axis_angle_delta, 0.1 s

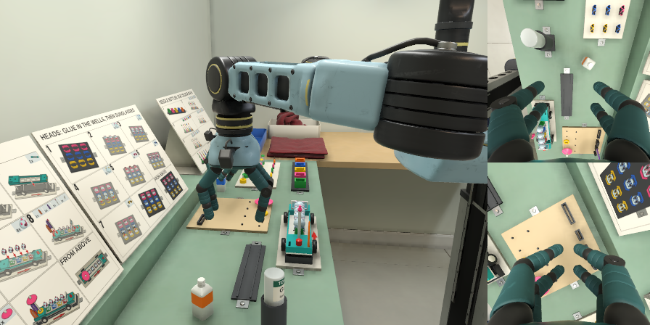R 579 -163 119, 11 24 -97, 90 -44 -1, 14, tips 18 -15 131, 19 15 131, -19 15 131, -19 -15 131. L 453 258 202, 0 0 -100, 100 2 0, 69, tips 19 43 131, 19 -43 131, -19 -43 131, -19 43 131. Base. Camera 345 814 450, 16 -95 -28, -99 -16 -1

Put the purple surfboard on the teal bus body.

right position: 1.6 -0.3 -0.1; rotation: -0.04 0.01 1.00 12.3; gripper: 1.3; thumb: 0.0 0.1 -0.1; index: 0.0 0.0 0.0; middle: 0.0 0.0 0.0; ring: 0.0 0.0 0.0
left position: 0.0 0.0 0.0; gripper: 7.0; index: 0.0 0.0 0.0; middle: 0.0 0.0 0.0; ring: 0.0 0.0 0.0
base: 0.0 0.0 0.0
